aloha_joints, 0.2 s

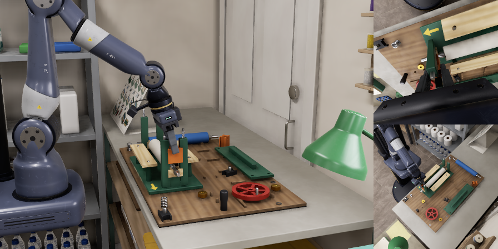R joints 11 14 109 4 43 167, 433 -60 1024, 25 0 -97, 0 100 0, 26. Torso joints 531. Base. Camera 111 -1284 1415, 28 93 -25, 96 -29 -1
[0.186, 0.237, 1.906, 0.062, 0.750, 2.916, 0.23, 0.531, 0.000, 0.000, 0.000]

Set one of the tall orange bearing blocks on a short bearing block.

[0.188, 0.270, 1.927, 0.067, 0.696, 2.908, 0.20, 0.531, 0.000, 0.000, 0.000]
